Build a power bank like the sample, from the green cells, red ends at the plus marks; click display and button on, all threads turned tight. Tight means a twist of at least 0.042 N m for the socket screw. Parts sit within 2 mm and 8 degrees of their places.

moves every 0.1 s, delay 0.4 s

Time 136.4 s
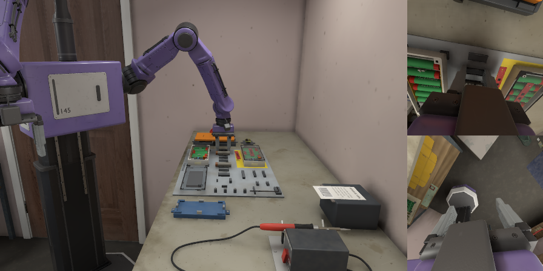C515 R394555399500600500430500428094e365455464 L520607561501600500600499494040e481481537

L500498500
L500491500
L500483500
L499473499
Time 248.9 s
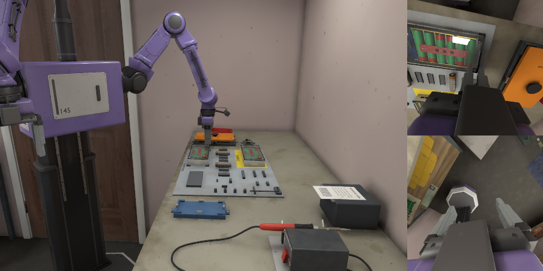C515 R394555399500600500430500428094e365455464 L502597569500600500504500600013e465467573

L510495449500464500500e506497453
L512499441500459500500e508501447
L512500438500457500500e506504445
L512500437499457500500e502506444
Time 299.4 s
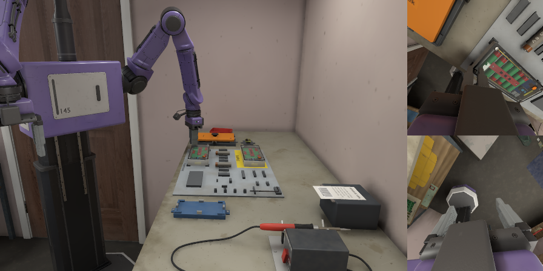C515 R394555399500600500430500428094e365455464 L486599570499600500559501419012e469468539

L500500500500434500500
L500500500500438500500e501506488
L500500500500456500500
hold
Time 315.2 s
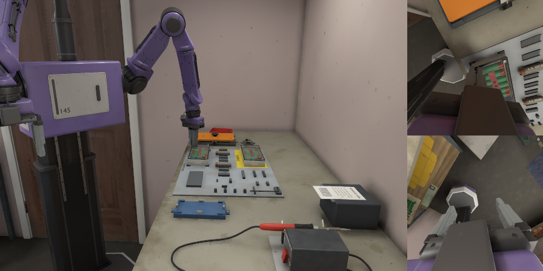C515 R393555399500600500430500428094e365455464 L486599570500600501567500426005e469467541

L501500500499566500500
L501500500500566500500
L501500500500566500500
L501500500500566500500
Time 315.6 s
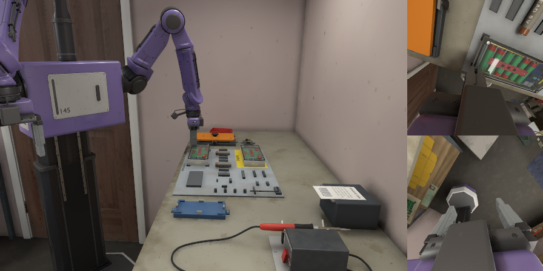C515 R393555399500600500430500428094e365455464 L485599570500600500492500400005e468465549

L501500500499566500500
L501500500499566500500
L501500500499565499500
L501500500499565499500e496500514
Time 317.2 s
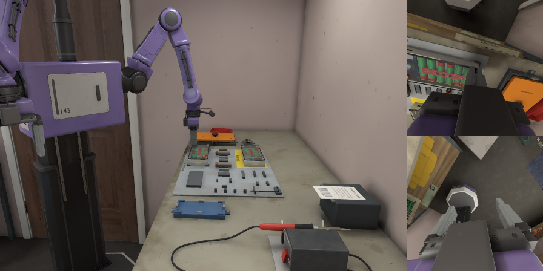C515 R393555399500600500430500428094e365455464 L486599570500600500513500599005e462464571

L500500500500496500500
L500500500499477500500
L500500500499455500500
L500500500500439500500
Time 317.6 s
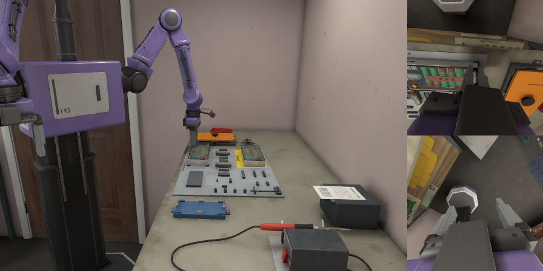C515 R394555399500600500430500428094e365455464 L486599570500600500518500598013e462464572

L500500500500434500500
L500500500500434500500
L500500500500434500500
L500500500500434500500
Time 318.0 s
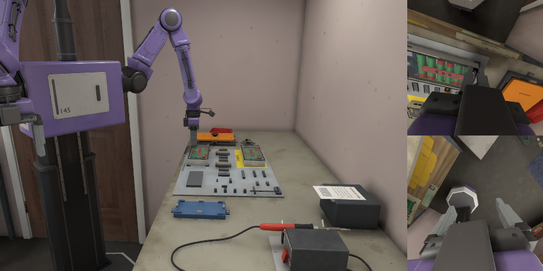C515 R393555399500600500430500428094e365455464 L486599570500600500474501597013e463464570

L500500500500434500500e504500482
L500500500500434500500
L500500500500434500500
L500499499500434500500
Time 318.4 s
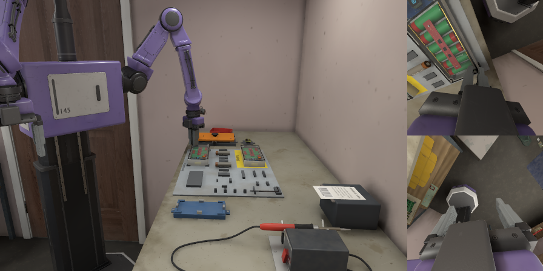C515 R393555399500600500430500428094e365455464 L486600570500600500411500546013e464464565

L500499500500434500500
L500500500500434500500
L500500500500434500500
L500500500500434500500e505504478
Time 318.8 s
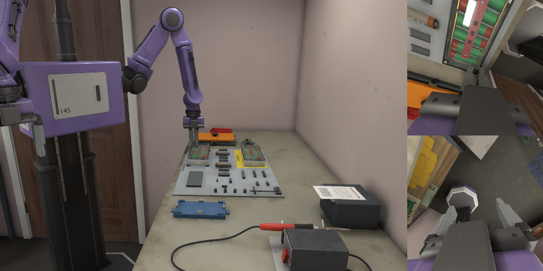C515 R394555399500600500430500428094e365455464 L486600570500600500406500467013e466464558

L500500500500434500500
L500500500500434500500
L500500500500434500500e504507475
L500500500500434499500
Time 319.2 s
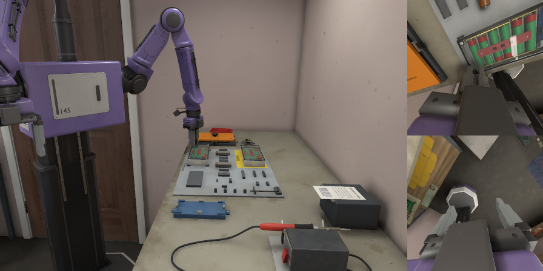C515 R394555399500600500430500428094e365455464 L486599570500600501460501408013e467465552

L500500500500434499500e503508475
L500500500500434500500
L500500500500434500500
L500500500500434500500
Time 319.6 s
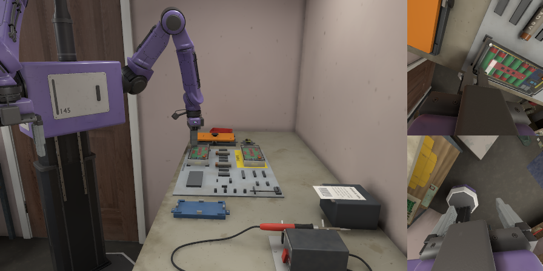C515 R394555399500600500430500428094e365456464 L486600570500600501540501408013e469467543

L500500500500434499500
L499499500500434500500
L499499500500437500500
L500500500500456500500
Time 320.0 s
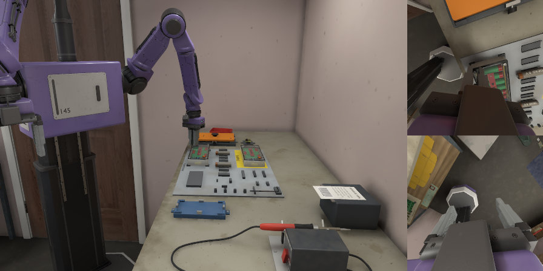C515 R394555399500600500430500428094e365456464 L486600570500600501594501467013e470470535

L500500500500478500500
hold
hold
L500500500
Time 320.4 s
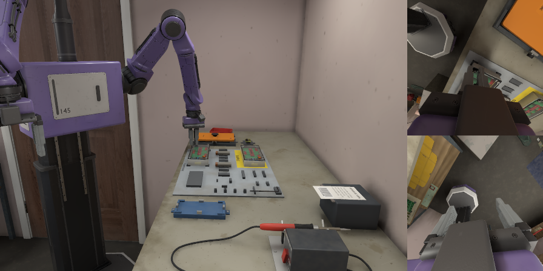C515 R393555399500600500430500428094e365456464 L486599570499600500592500539013e470471532

L500500500500500499487
hold
hold
hold
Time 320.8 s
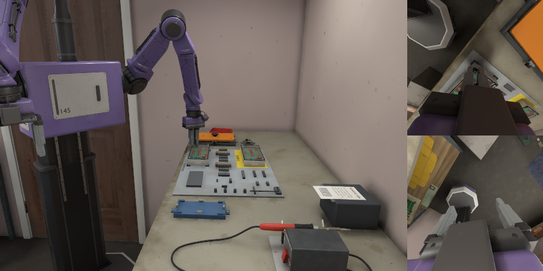C515 R394555399500600500430500428094e365456464 L486599570499600500590501544013e470471532

L501500500500504501500
L501500500500523500500e501500500
L501500500500544500500
L501500500500560500500
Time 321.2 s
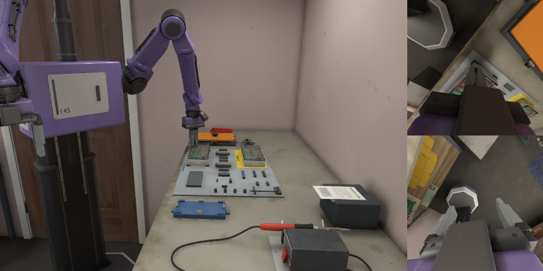C515 R393555399500600500430500428094e365456464 L486599570500600500590500544005e470471532

L501500500500565500500
L500500500500567500500e498493517
L500500500499566500500
L500500500499566500500
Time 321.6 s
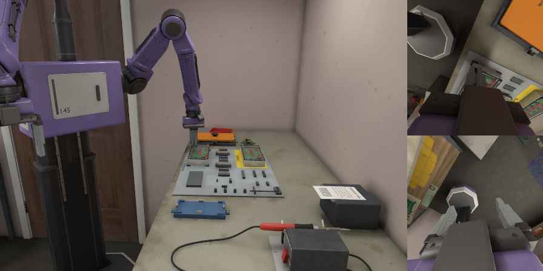C515 R393555399500600500430500428094e365455464 L486599570500600500600500503005e470470534

L500500500500566500500
L501500500500567500500e496493523
L501500500500567500500
L501500500500567500500
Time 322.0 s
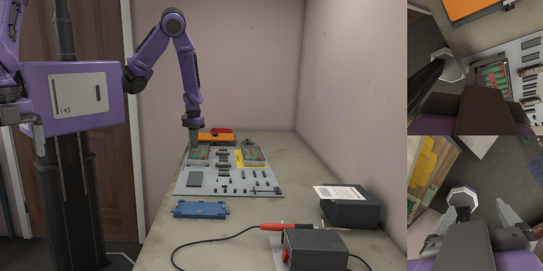C515 R393555399500600500430500428094e365455464 L486599570500600500570500429005e469468540

L501500500499566500500
L500500500499566500500
L500500500499566500500e496497519
L500500500500566499500
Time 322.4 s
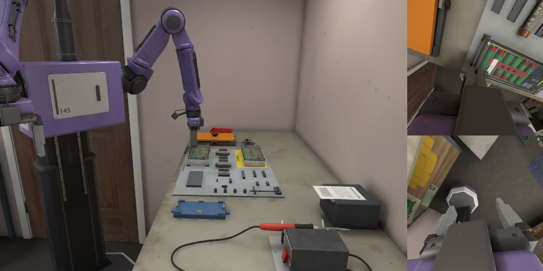C515 R393555399500600500430500428094e365455464 L486599570500600501495501400005e468465549

L500500500500566500500
L500500500500566500500
L500500500500566500500
L500500500499566500500
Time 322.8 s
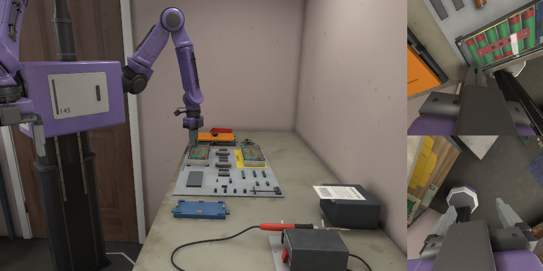C515 R394555399500600500430500428094e365455464 L486599570500600500424500436005e466464556

L500500500499566500500
L500500500500567500500
L500500500500567500500
L500500500500567500500e497501513
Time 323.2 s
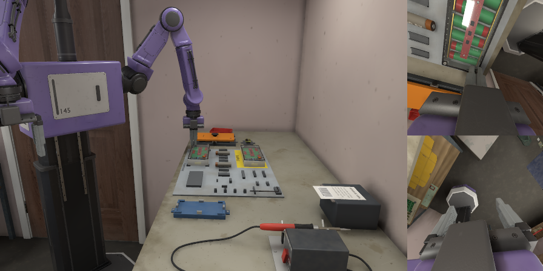C515 R393555399500600500430500428094e365455464 L486599570500600500401500512005e465464562

L500500500500566500500
L500500500500566500500
L500500500500562500500e497502512
L500500500500543500500
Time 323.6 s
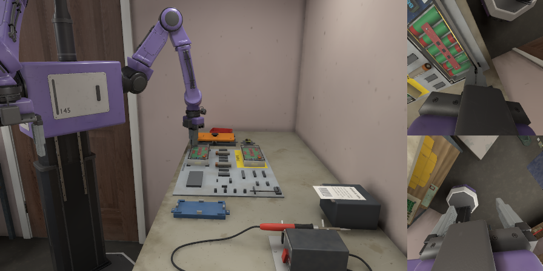C515 R394555399500600500430500428094e365455464 L486599570500600500442500581005e463464567

L500500500500522500500
hold
hold
hold
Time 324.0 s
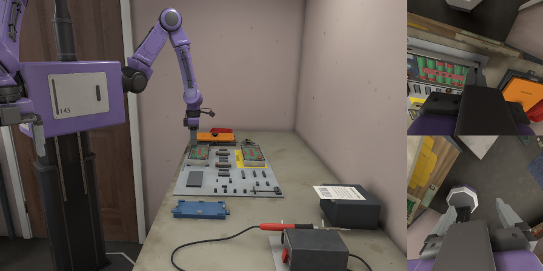C515 R394555399500600500430500428094e365455464 L486599570500600500511500599005e462464572

L500500500500500500510
L500500500500500500507
hold
hold
L500499500500496500500
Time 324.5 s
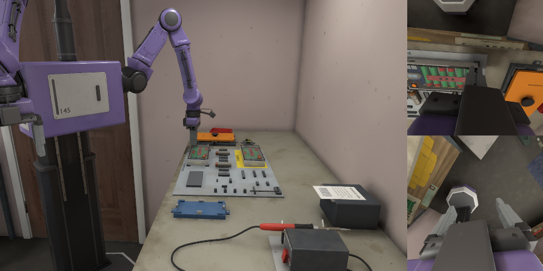C515 R394555399500600500430500428094e365455464 L486599570500600500517500599005e462464572

L500497500500488500500
L500496500500482500500
L500495500500478500500
L499494500500478500500
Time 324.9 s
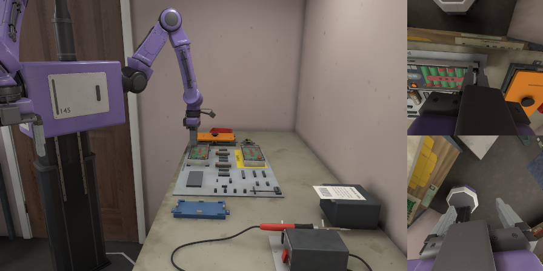C515 R394555399500600500430500428094e365455464 L486600570500600500517500599012e462464572

L499494500500477500500
L500493500500479500500e495495491
L500493500500481500500e495495490
L500491500500483500503e493494489
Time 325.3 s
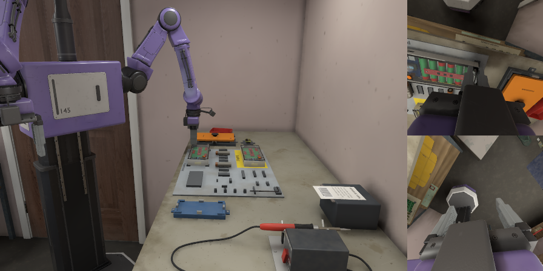C515 R394555399500600500430500428094e365455464 L486598570500600500495500600012e461463571

L500490500500484500500e492493490
L500486500500481500514e489491486
L500481500500476500500e484488481
L500473500500468500521e476485472
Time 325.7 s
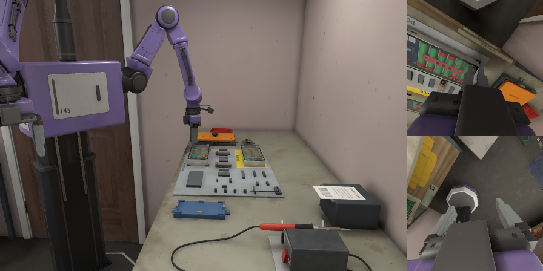C515 R394555399500600500430500428094e365456464 L486596570500600500470500595012e459461567

L500465500500460500500e469484465
L499459499500455500522e464485458
L499456500500454500500e465490448
L499458500500458500516e470497442
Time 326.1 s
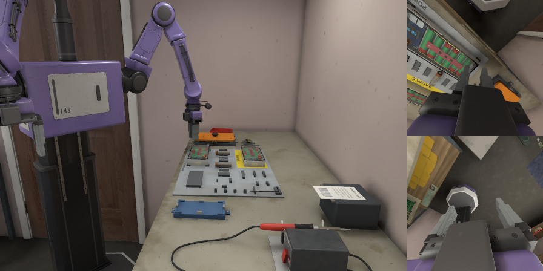C515 R394555399500600500430500428094e365455464 L486590570500600500446500584042e453457561

L501462499500464500500e477505442
L501470499499472500507e484508453
L501478499499481500500
L500486500499488501500
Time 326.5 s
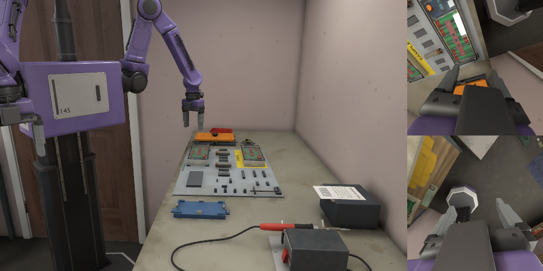C515 R393555399500600500430500428094e365455464 L485576570500600500410500545084e441453543

hold
hold
hold
hold
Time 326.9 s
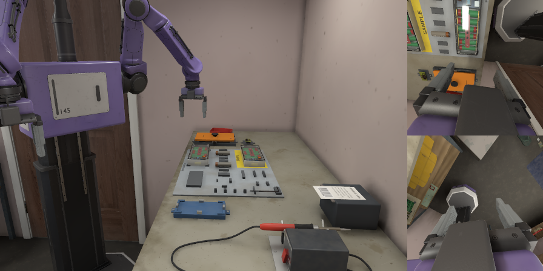C515 R394555399500600500430500428094e365456464 L486565569501600500401501513094e435455530

hold
hold
hold
hold
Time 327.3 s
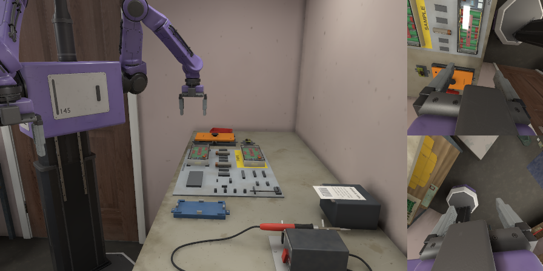C515 R394555399500600500430500428094e365456464 L486564570500600499400500510094e435455530

hold
hold
hold
hold
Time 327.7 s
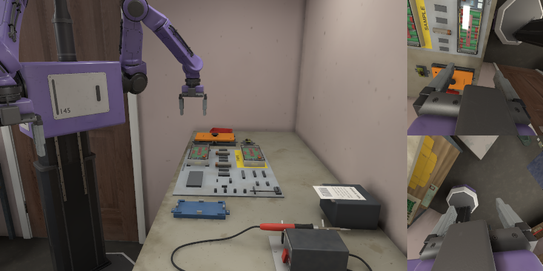C515 R393555399500600500430500428094e365456464 L486564570500600499400500510094e435455530

hold
hold
hold
hold
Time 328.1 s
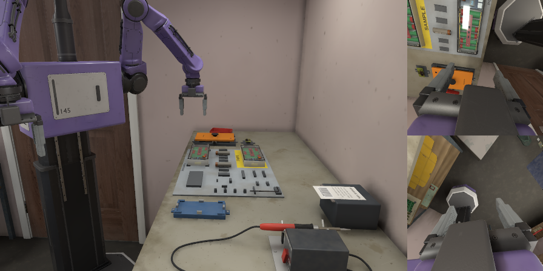C515 R394555399500600500430500428094e365456464 L486564570500600499400500510094e435455530

done
